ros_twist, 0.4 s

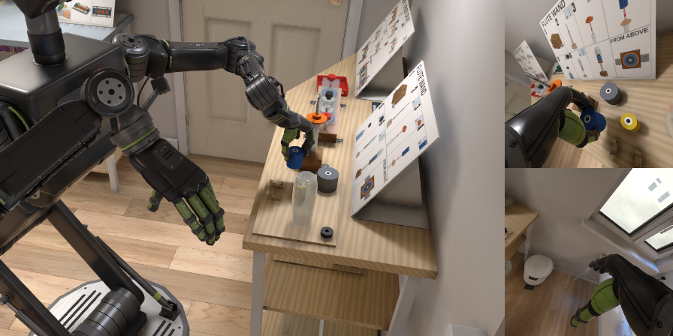R 461 -205 1106, 0 0 -100, 100 0 0, 96, tips 15 -12 123, 21 106 124, 4 106 125, -13 107 122, -28 104 102. L 465 325 905, 0 0 -100, -53 -85 0, 34, tips 15 -20 124, 24 -69 125, 6 -70 125, -10 -40 60, -21 -39 54. Base. Camera 785 -693 1623, -32 74 -59, 91 42 3

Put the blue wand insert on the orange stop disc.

right_twist: {linear: {x: -0.001, y: 0.001, z: 0.001}, angular: {x: 0.00, y: 0.00, z: 0.00}}
right_gripper: {position: 0.096}
right_thumb: {thumb_x: 0.000, thumb_y: 0.000, thumb_z: 0.000}
right_index: {index_x: 0.000, index_y: 0.000, index_z: 0.000}
right_middle: {middle_x: 0.000, middle_y: 0.000, middle_z: 0.000}
right_ring: {ring_x: 0.000, ring_y: 0.000, ring_z: 0.000}
right_little: {little_x: 0.000, little_y: 0.000, little_z: 0.000}
left_twist: {linear: {x: -0.031, y: 0.085, z: 0.200}, angular: {x: -0.02, y: 0.00, z: -1.00}}
left_gripper: {position: 0.020}
left_thumb: {thumb_x: 0.000, thumb_y: -0.006, thumb_z: -0.003}
left_index: {index_x: 0.001, index_y: 0.003, index_z: 0.000}
left_middle: {middle_x: 0.001, middle_y: 0.005, middle_z: 0.000}
left_ring: {ring_x: 0.000, ring_y: -0.002, ring_z: -0.004}
left_little: {little_x: -0.003, little_y: -0.005, little_z: -0.007}
cmd_vel: {linear: {x: 0.000, y: 0.000}, angular: {z: 0.000}}
